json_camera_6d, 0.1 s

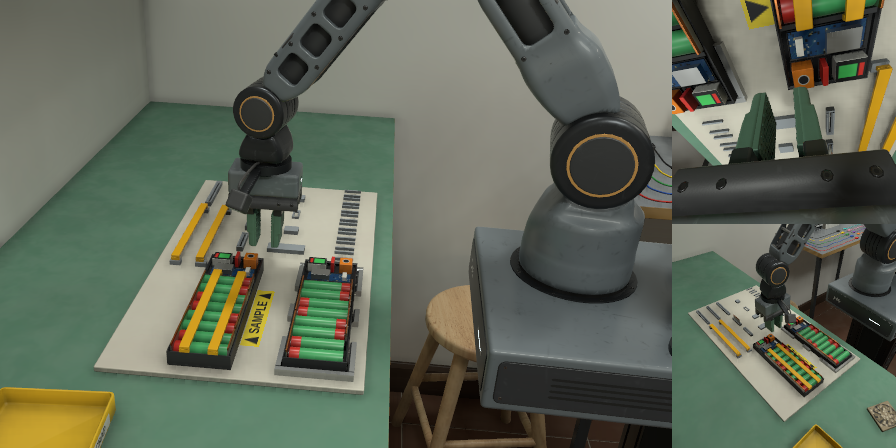R -100 14 1044, -5 89 45, -100 -8 5, 20. Base. Camera 559, 5 -89 -45
{"arm": {"position": [-0.100, 0.014, 1.044], "rotation": [-0.077, 0.443, -0.893, -0.996, -0.077, 0.048], "gripper": 0.020}, "base": [0.000, 0.000, 0.000]}

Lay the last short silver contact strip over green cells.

{"arm": {"position": [-0.114, -0.010, 1.091], "rotation": [-0.077, 0.448, -0.891, -0.996, -0.078, 0.047], "gripper": 0.020}, "base": [0.000, 0.000, 0.000]}
